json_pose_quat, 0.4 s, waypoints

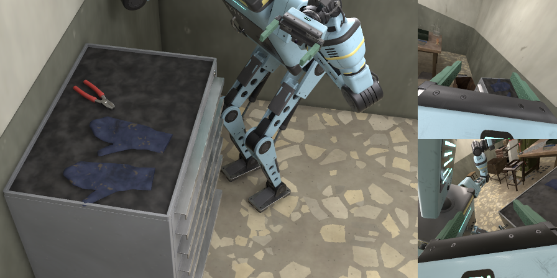R 409 -93 394, -36 89 -29, 93 32 -18, 110. L 394 536 446, 94 33 -7, 34 -92 19, 110. Camera 1243 1471 1382, -39 -59 -71, -83 56 -1
{"right": {"position": [0.409, -0.093, 0.394], "rotation": [0.524, -0.509, -0.622, -0.284], "gripper": 0.110}, "left": {"position": [0.394, 0.536, 0.446], "rotation": [0.050, -0.705, -0.194, -0.680], "gripper": 0.110}}

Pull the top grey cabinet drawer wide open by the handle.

{"left": {"position": [0.412, 0.491, 0.314], "rotation": [-0.164, -0.698, -0.287, -0.635]}}
